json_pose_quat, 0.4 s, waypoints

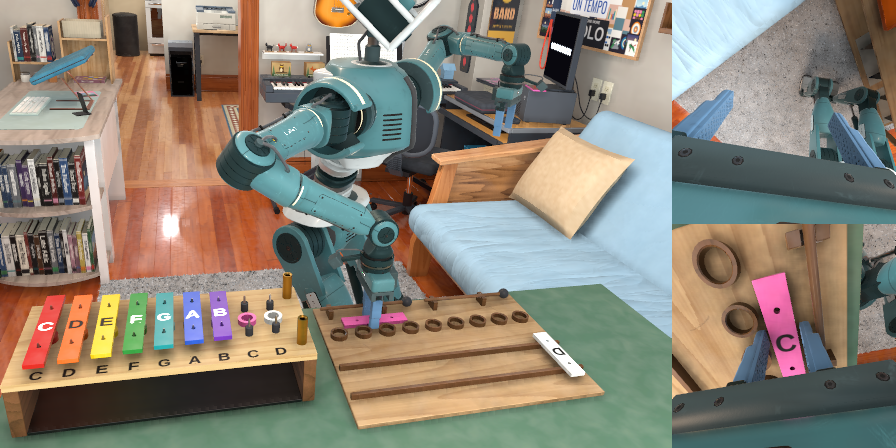R 257 -354 23, 0 0 -100, -71 71 0, 36. L 283 387 294, 0 0 -100, 0 -100 0, 110. Base. Camera 691 -1311 704, -44 80 -41, 86 51 6
{"right": {"position": [0.257, -0.354, 0.023], "rotation": [0.001, 0.382, -0.924, -0.001], "gripper": 0.036}, "left": {"position": [0.283, 0.387, 0.294], "rotation": [0.000, 1.000, 0.000, 0.000], "gripper": 0.110}, "base": [0.000, 0.000, 0.000]}

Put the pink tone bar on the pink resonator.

{"right": {"position": [0.257, -0.354, 0.022], "gripper": 0.021}}
